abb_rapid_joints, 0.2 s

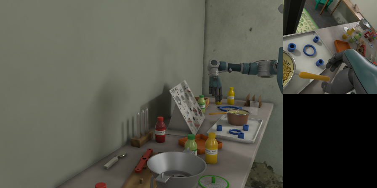R joints 73 26 -73 74 110 -95 -88, 519 -25 165, -1 0 -100, -72 70 1, 34, tips 15 22 124, 24 71 125, 6 71 125, -10 40 66, -21 39 59. Torso joints 731. Base. Camera -467 1387 540, 76 -62 -20, -64 -77 -1
MoveAbsJ [73.4,25.9,-72.8,73.7,110.2,-94.9,-87.5], vmax, fine, tool0;
g_MoveTo 34.0;
Set_thumb [15.1,22.1,124.1];
Set_index [23.9,71.3,125.1];
Set_middle [6.0,71.0,125.4];
Set_ring [-9.7,40.5,65.6];
Set_little [-21.5,38.9,59.5];
Set_torso [731.3];
Set_base [0.0,0.0,0.0];

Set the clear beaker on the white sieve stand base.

MoveAbsJ [73.0,20.7,-74.7,67.6,108.1,-101.1,-100.9], vmax, fine, tool0;
g_MoveTo 33.7;
Set_thumb [15.1,22.3,124.4];
Set_index [23.8,70.5,125.1];
Set_ring [-9.7,40.5,65.4];
Set_little [-20.5,38.5,60.1];
